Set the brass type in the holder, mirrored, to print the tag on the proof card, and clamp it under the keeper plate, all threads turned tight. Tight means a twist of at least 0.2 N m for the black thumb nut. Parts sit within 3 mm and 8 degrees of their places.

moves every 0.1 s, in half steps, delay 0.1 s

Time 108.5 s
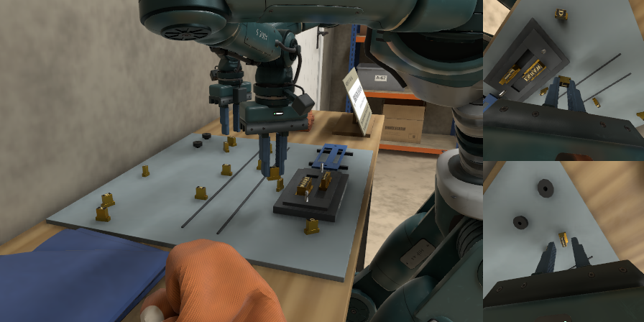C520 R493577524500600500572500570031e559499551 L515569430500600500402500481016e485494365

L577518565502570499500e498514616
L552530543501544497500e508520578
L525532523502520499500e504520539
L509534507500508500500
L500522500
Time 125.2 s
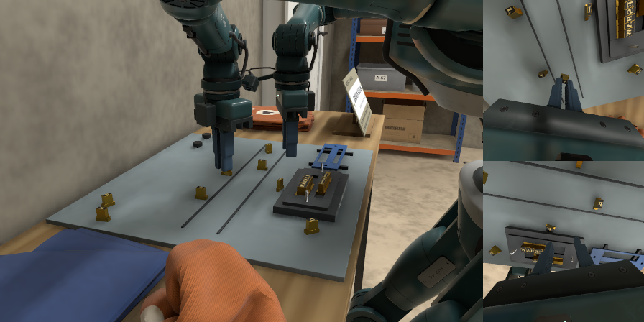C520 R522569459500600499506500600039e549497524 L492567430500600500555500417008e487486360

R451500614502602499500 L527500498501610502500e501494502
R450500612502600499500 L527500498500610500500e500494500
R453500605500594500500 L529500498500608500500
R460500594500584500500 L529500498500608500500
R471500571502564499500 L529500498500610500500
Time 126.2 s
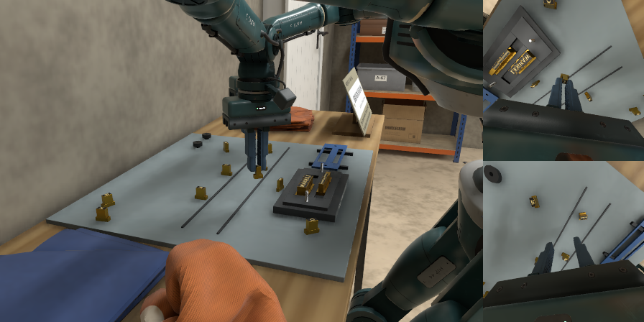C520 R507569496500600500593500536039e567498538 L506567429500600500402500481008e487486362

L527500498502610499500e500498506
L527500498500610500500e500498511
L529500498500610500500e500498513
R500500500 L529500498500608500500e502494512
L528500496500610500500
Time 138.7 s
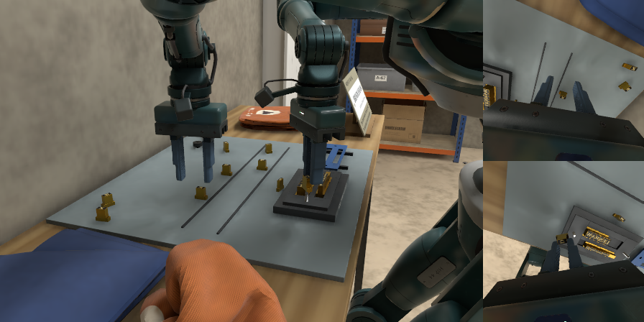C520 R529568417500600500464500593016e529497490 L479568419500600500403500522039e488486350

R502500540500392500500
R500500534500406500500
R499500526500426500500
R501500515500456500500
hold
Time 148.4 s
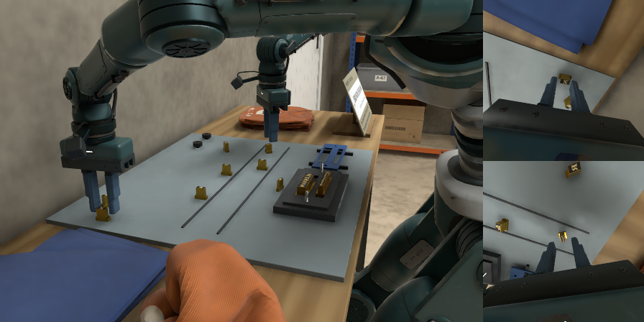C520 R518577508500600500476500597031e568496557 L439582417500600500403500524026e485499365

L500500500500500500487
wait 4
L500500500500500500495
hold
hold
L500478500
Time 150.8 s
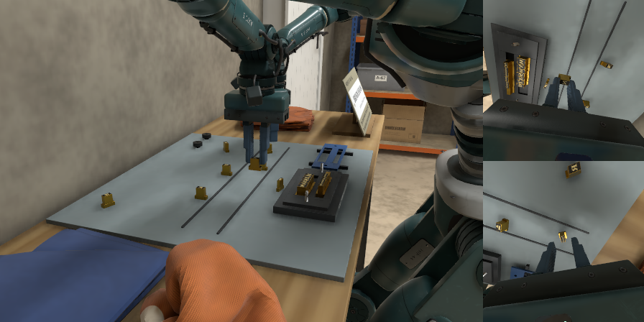C520 R518577508500600500476500597031e568496557 L509568440499600500405499532016e484485376

L607516535
L588528529502502499500
L553534517
L519534506e505522524
L500524500e503510508
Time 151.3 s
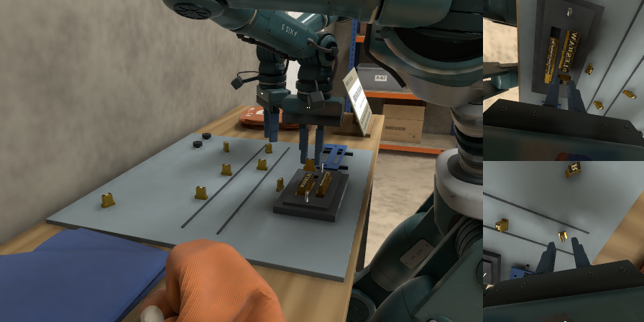C520 R518577508500600500476500597031e568496557 L534573449499600500406499534016e486490398

hold
hold
hold
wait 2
L499502498
L498504494
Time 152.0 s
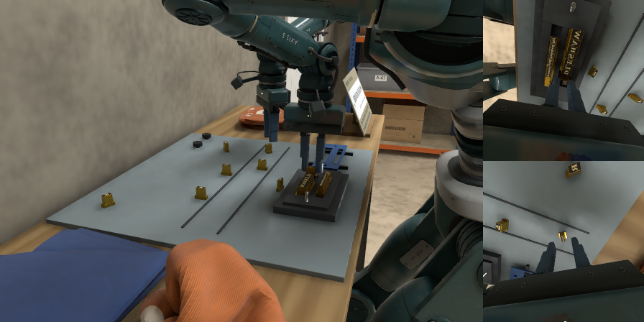C520 R518577508500600500476500597031e568496557 L534576449500600500406500534016e486492399

L499506496
L499508498500502500500
L500510500
L500510500
L500508500
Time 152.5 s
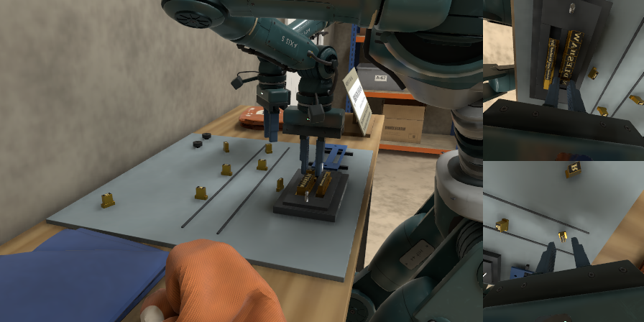C520 R518577508500600500476500597031e568496557 L534577448500600500406500535016e486493398

L500508500
L500510500
L500500500
hold
hold
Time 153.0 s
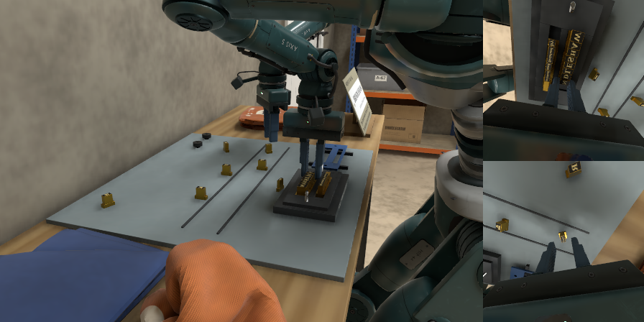C520 R518577508500600500476500597031e568496557 L533578448500600500406500535016e486493399

hold
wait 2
R502508499500502500487 L499500498
R501516497 L499500496
R501522497500504500500 L499500496
R499520498500504500500 L497500497
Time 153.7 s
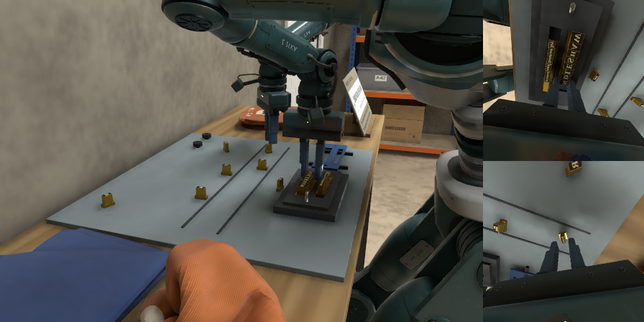C520 R518579507500600500477500597018e568497557 L533579448500600500406500535016e486493398

R500516500
R500510500500502500500
hold
R500502500500500500489 L500500500500500500510
R500500500500500500500 L500500500500500500509
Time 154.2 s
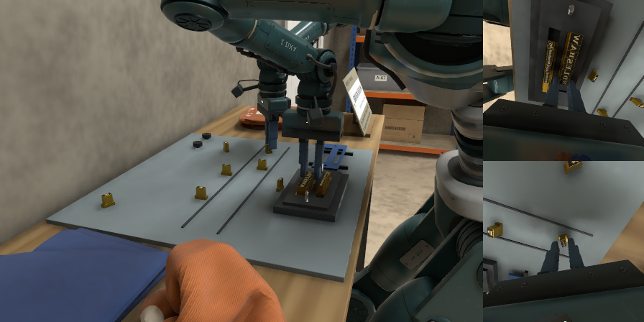C520 R518582507500600500480500598018e567499556 L533579447500600500406500535016e486493398

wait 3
R500500500500500500497
hold
hold
L500476500
L497452499500496500500
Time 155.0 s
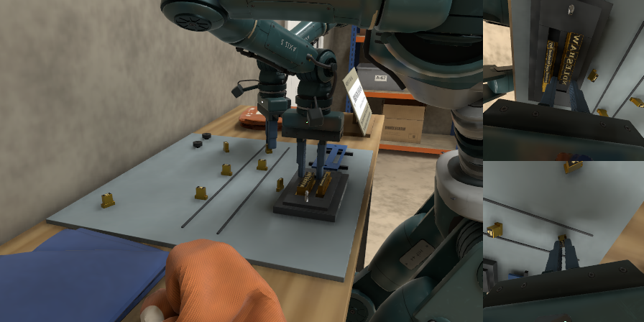C520 R518582507500600500480500598008e567499556 L533578447500600500406500535025e486493398

L476448492500480500500
R500496500 L450460485500458500514
R499476498 L409478474499430498500
R500452496500504500500 L383490467499408498500e496490397
R503440480500520500500 L368498459498396501500e501494399
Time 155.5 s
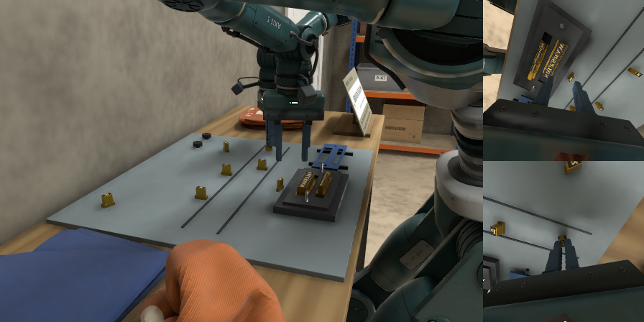C520 R518579507500600500480500598008e567498557 L520568443500600500400500498039e484487385

R508442459500542500500 L368500461498396501500e505498411
R515458424500564500500 L380502463498406501500e507504431
R521478396500580500500 L394502467500418500500e508506452
R524490380499590498500 L421500476501438502500e506502466
R526498380499592498500 L445500484501458502500e505498483
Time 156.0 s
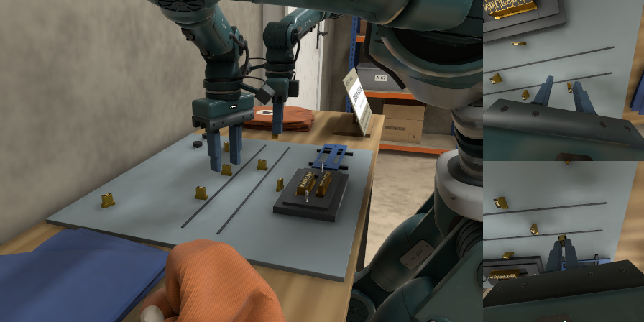C520 R521568490499600500529500596008e561494553 L489568434501600500435500424039e485487365

R527500377500594500500 L472500493500476500500e502498493
R526500375500594500500 L489498498e500500496
R527500371500598500500
R526500369498600501500 L500500500
R528500368498600501500
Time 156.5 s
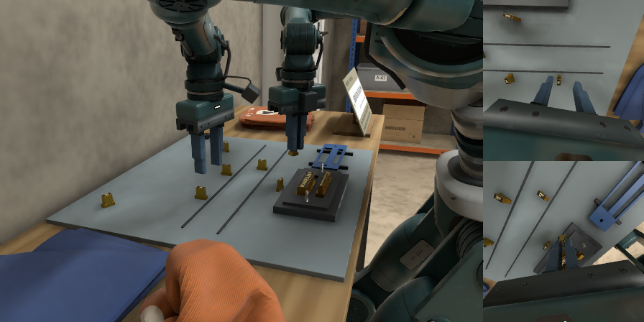C520 R528568457500600501591500542008e538498532 L484568432501600500447501415039e486487362

R527502366498600501500
R525508382500590500500
R519518408500568500500
R511528443498542501500
R504536475498520501500
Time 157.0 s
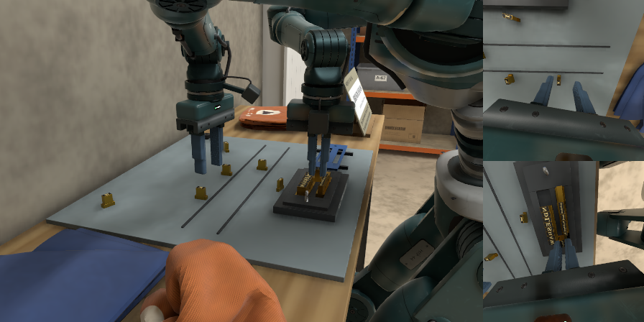C520 R534571428500600501595500470008e526506503 L484568432500600500447500415039e486487362

R500532496
hold
hold
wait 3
R501502502
R502502506
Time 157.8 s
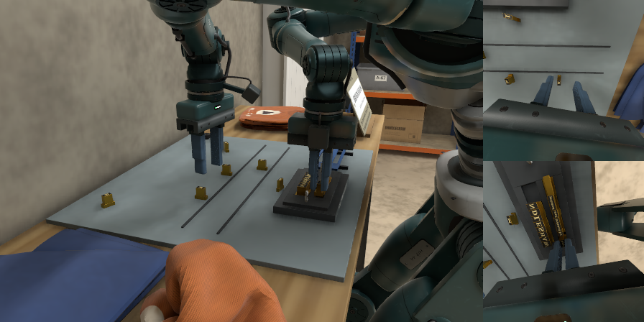C520 R534576426500600500594500465008e526510499 L484568432500600500446500416039e486487362

R502504506
R501506504500498500500
R501510502
R500510500
R500510500
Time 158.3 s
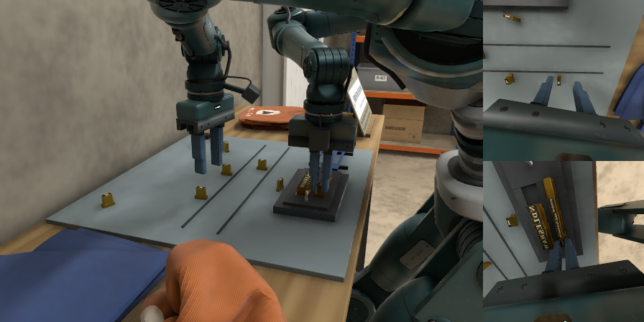C520 R534577427500600500594500466008e526510500 L484568432500600500447501416039e486487362

R500508500
R500508500
R500510500
R500500500
hold
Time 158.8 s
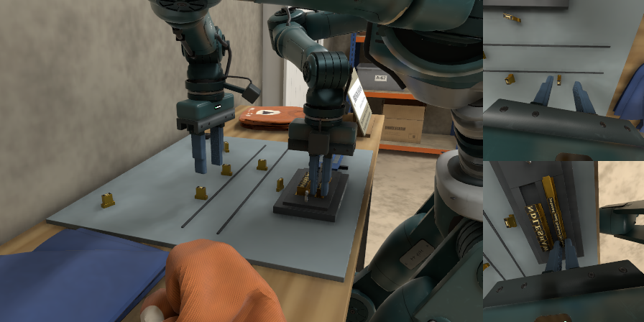C520 R534578427500600500594500466008e526511500 L484568432500600500447500416039e486487362

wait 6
R501502502
hold
R501504502
R501506502
R501510502
R500500500
R501500502
hold
hold
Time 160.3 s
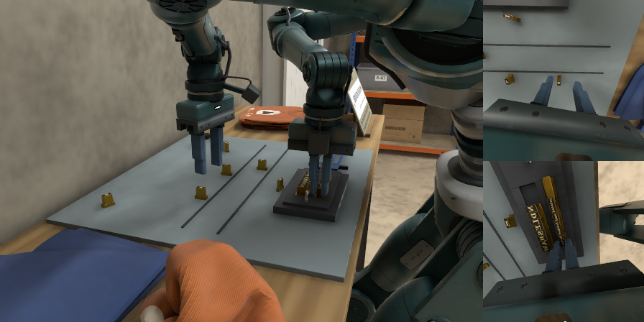C520 R534578427500600500594500466008e526511500 L484568432501600500447501416039e486487362

hold
hold
hold
R501500502500500500509
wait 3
R500496500
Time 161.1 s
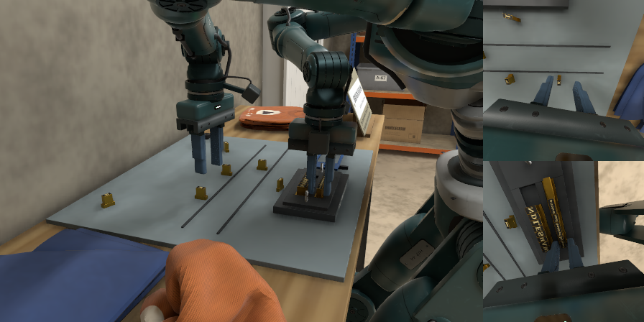C520 R534578427500600500594500466017e526511500 L484568432500600500446500416039e486487362

R500476500
R498456507500502500500
R490452542500512500500
R484462583500524500522
R478478615500532500500
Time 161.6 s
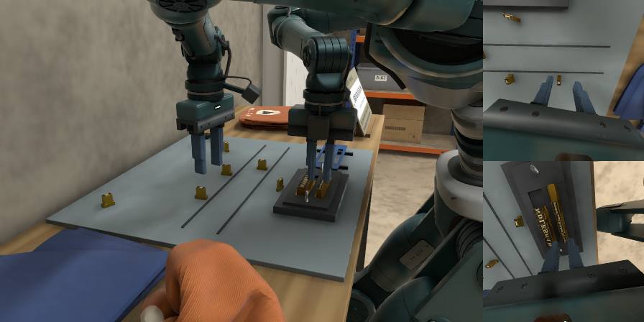C520 R534571430500600500593500463017e526507504 L484568432500600500446501416039e486487362

R477492628502534499500
R475500633502534499500
R475502633500534500500
R474500631500536500500
R475500633502536499500 L503500501
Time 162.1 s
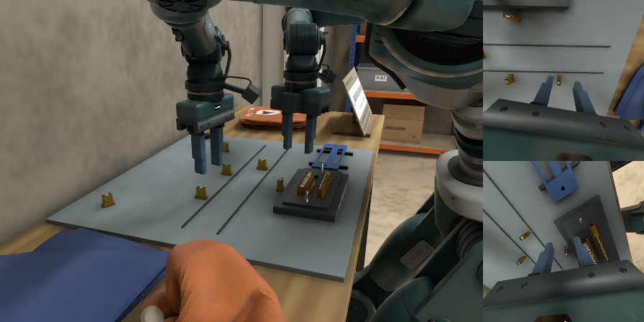C520 R528569463500600500578500437039e541503535 L484568432500600500446501416039e486487362

R475500633502536499500 L516500509
R475500633500536500500 L537500518
R473500634500536500500e591482556 L566500533
R474500631500534500500 L591500543
R477500622502532499500 L606502550
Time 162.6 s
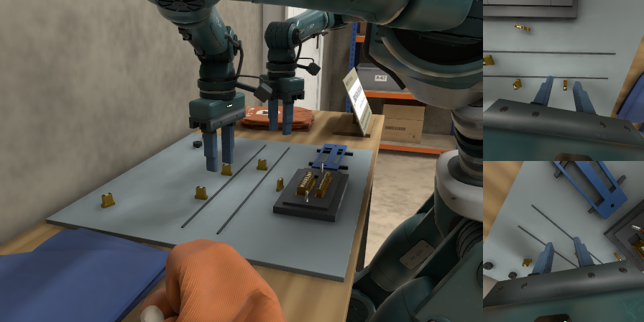C520 R522569497500600500553500415039e566500556 L491568436500600500446500416039e485487366

R479500606502528499500 L606508550
R484500578500522500500 L591522543
R489500551501514502500 L568536533
R496500525 L539540518
R498500507502502499500 L514532508e502518523
